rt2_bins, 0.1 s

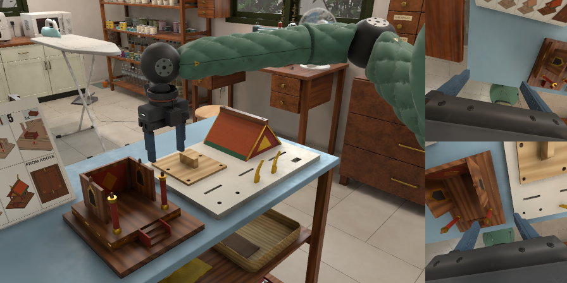R 738 -110 179, 0 1 -100, 3 -100 -1, 74. L 756 325 277, 0 0 -100, 0 -100 0, 110. Camera 89 321 548, 68 -61 -41, -67 -74 -1

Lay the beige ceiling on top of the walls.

0 139 114 121 128 128 128 157 128 128 128 128 128 128 0
